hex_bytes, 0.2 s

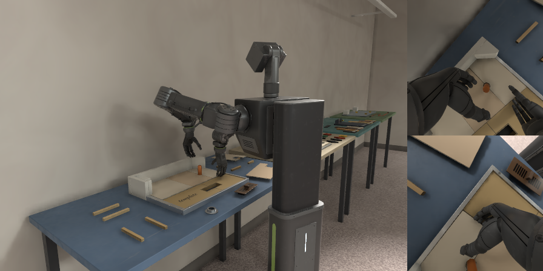R 63 490 1543, -46 73 51, 54 68 -50, 62, tips 13 3 105, 17 76 105, 4 77 105, -10 77 103, -23 78 91. L -45 396 1554, 49 75 -45, 52 -66 -54, 62, tips 13 -2 105, 18 -76 105, 3 -76 105, -10 -77 102, -23 -78 91. Base. Camera 527, 0 19 98, 100 2 0

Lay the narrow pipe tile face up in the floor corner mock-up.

7C27F08068008008003E48008008008008008007F47FD8038008008008008008008008008008008008003A5800800800800800800800800800800800800800800800800800800
